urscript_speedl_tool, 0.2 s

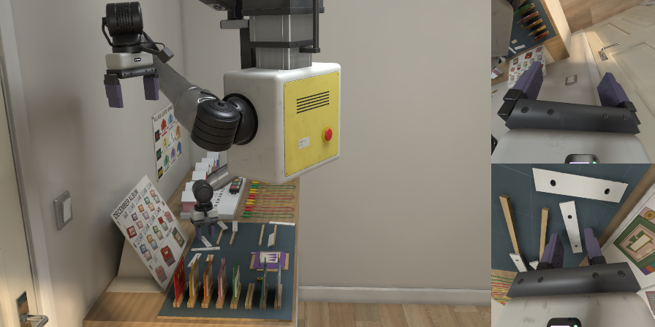R -181 812 1904, 0 100 0, -92 0 -38, 37. L -258 184 1221, 3 100 -1, -62 1 -78, 94. Base. Camera 855, -1 27 96, 100 3 0

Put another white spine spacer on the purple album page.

speedl(in_tool([0.002, -0.002, 0.068, 0.00, 0.00, 0.00]), a=5) # right
rq_move(175) # right
speedl(in_tool([0.000, 0.000, 0.000, 0.00, 0.00, 0.00]), a=5) # left
rq_move(0) # left
set_base([0.000, 0.000, 0.00])
